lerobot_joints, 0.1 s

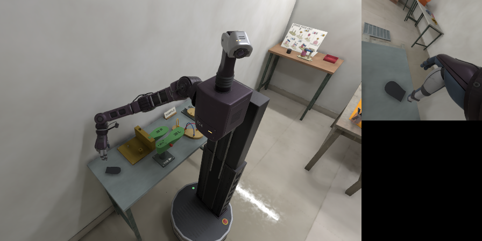R joints 22 48 -8 53 87 -72 -83, 456 -416 994, 2 3 -100, 62 78 3, 75, tips 13 -4 105, 20 83 105, 6 84 105, -9 34 55, -18 33 50. Torso joints 907. Base. Camera 603 377 1939, -48 -54 -70, -76 65 2
{"j1.pos": 21.7, "j2.pos": 47.5, "j3.pos": -8.2, "j4.pos": 52.8, "j5.pos": 86.8, "j6.pos": -72.2, "j7.pos": -82.9, "grip.pos": 93, "thumb_x.pos": 12.6, "thumb_y.pos": -4.5, "thumb_z.pos": 104.7, "index_x.pos": 19.7, "index_y.pos": 82.8, "index_z.pos": 105.5, "middle_x.pos": 5.7, "middle_y.pos": 83.6, "middle_z.pos": 105.0, "ring_x.pos": -8.6, "ring_y.pos": 34.0, "ring_z.pos": 55.3, "little_x.pos": -17.6, "little_y.pos": 33.0, "little_z.pos": 49.9, "t1.pos": 907.4, "forward.pos": 0.0, "left.pos": 0.0, "turn_left.pos": 0.0}

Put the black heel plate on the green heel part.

{"j1.pos": 21.8, "j2.pos": 47.6, "j3.pos": -8.4, "j4.pos": 52.8, "j5.pos": 86.9, "j6.pos": -72.2, "j7.pos": -82.8, "grip.pos": 93, "thumb_x.pos": 12.6, "thumb_y.pos": -3.9, "thumb_z.pos": 104.3, "index_x.pos": 19.7, "index_y.pos": 82.8, "index_z.pos": 105.4, "middle_x.pos": 5.8, "middle_y.pos": 83.6, "middle_z.pos": 104.9, "ring_x.pos": -8.7, "ring_y.pos": 33.9, "ring_z.pos": 55.2, "little_x.pos": -17.3, "little_y.pos": 33.0, "little_z.pos": 50.1, "t1.pos": 884.5, "forward.pos": 0.0, "left.pos": 0.0, "turn_left.pos": 0.0}
